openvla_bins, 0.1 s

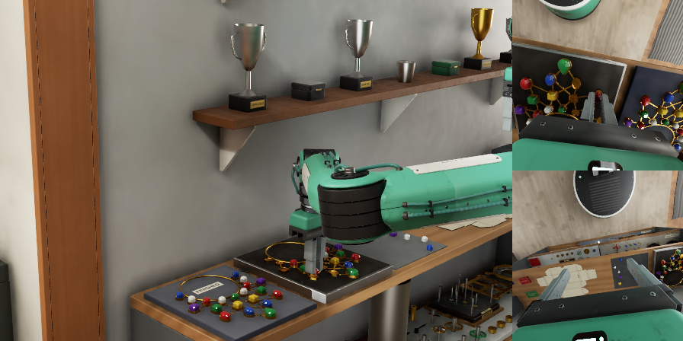R 579 -108 1738, -2 96 27, -71 18 -68, 110. L 118 193 1614, -2 96 27, -70 18 -69, 12. Camera 671, 2 -96 -27

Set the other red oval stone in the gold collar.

128 128 128 128 128 128 255 128 130 128 128 128 128 0
